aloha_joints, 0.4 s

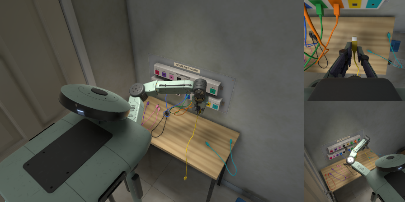R joints -34 107 74 102 -94 -98 -70, 736 -156 229, 28 3 -96, 1 -100 -3, 15. Torso joints 588. Base. Camera -167 -499 1123, 59 48 -65, 59 -81 -6
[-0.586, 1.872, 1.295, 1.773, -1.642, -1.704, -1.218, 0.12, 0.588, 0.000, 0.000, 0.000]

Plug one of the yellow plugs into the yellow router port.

[-0.514, 1.835, 1.375, 1.579, -1.571, -1.653, -1.076, 0.00, 0.588, 0.000, 0.000, 0.000]
